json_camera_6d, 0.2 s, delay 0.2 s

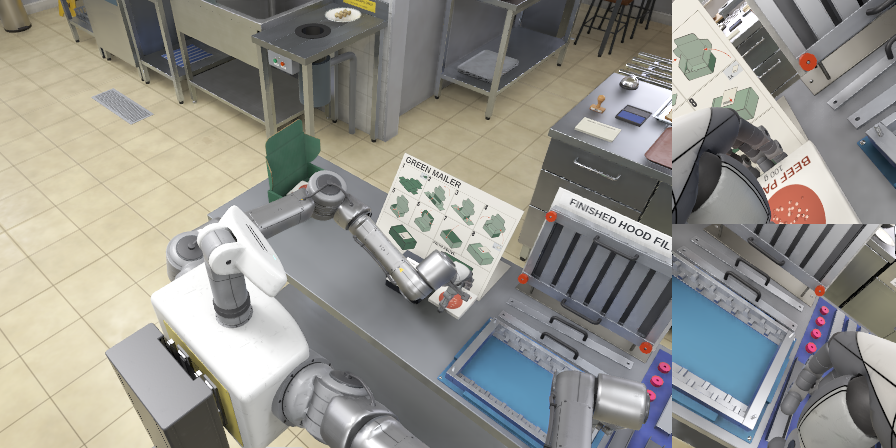R 501 417 1051, -15 81 56, 71 -31 64, 11, tips 16 31 122, 18 70 124, 7 47 80, -11 43 71. L 333 204 1463, 1 71 70, -67 53 -52, 95, tips 9 7 133, 25 -104 136, 7 -104 135, -11 -104 131. Base. Camera 1245, -1 -73 -68
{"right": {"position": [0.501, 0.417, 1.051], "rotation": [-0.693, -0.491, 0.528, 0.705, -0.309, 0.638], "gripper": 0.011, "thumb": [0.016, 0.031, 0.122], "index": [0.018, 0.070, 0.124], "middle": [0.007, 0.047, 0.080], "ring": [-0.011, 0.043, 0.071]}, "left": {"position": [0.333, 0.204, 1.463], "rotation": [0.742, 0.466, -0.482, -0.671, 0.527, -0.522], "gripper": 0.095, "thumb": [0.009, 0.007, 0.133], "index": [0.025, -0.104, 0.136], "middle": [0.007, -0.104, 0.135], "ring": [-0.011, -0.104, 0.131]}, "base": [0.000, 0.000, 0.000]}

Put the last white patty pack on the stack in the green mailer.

{"right": {"position": [0.501, 0.416, 1.051], "rotation": [-0.693, -0.490, 0.529, 0.705, -0.309, 0.638], "gripper": 0.011, "thumb": [0.016, 0.031, 0.123], "index": [0.018, 0.070, 0.124], "middle": [0.007, 0.047, 0.081], "ring": [-0.011, 0.044, 0.072]}, "left": {"position": [0.278, 0.156, 1.465], "rotation": [0.757, 0.457, -0.468, -0.654, 0.531, -0.539], "gripper": 0.080, "thumb": [0.008, -0.010, 0.136], "index": [0.024, -0.096, 0.137], "middle": [0.007, -0.099, 0.135], "ring": [-0.011, -0.101, 0.131]}, "base": [0.000, 0.000, 0.000]}
